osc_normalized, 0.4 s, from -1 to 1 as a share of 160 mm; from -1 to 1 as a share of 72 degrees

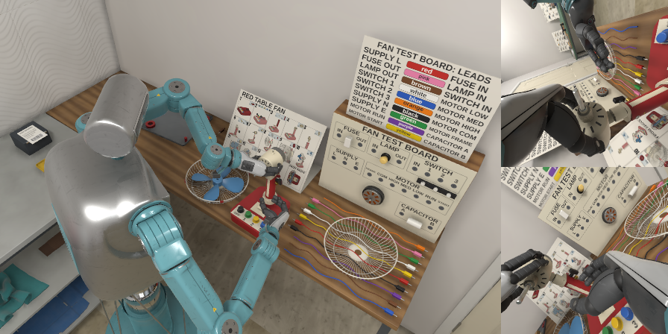R 480 -146 188, 20 98 0, 93 -19 -31, 37, tips 14 21 124, 21 73 125, 4 72 126. L 534 -63 272, 87 27 -42, -30 95 -1, 64, tips 16 -5 125, 22 -83 125, 5 -83 126. Base. Camera -113 -853 1281, 41 57 -71, 83 -56 2

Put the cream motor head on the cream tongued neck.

[0.000, 0.000, 0.000, 0.000, 0.000, 0.000, 0.23, 0.000, 0.000, 0.000, 0.000, 0.000, 0.000, 0.000, 0.000, 0.000, 0.005, -0.002, -0.054, 0.000, 0.000, 0.000, -0.01, 0.000, 0.000, 0.000, 0.000, 0.000, 0.000, 0.000, 0.000, 0.000, 0.000, 0.000, 0.000]
